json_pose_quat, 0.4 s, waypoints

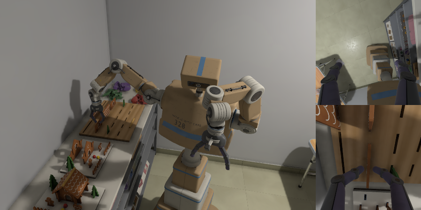R 63 -707 80, 1 0 -100, -30 95 0, 20, tips 0 -18 146, 0 18 146. L 398 187 401, 0 0 -100, 0 -100 0, 126, tips 0 75 146, 0 -74 147. Base. Camera 1151 321 1094, -77 -39 -51, -47 88 3
{"right": {"position": [0.063, -0.707, 0.080], "rotation": [0.003, -0.154, 0.988, -0.001], "gripper": 0.020, "thumb": [0.000, -0.018, 0.146], "index": [0.000, 0.018, 0.146]}, "left": {"position": [0.398, 0.187, 0.401], "rotation": [0.001, -1.000, 0.000, 0.001], "gripper": 0.126, "thumb": [0.000, 0.075, 0.146], "index": [0.000, -0.074, 0.147]}, "base": [0.000, 0.000, 0.000]}

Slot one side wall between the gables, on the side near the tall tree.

{"right": {"position": [0.063, -0.706, 0.071], "rotation": [0.002, -0.154, 0.988, -0.005], "thumb": [0.000, -0.019, 0.146]}}
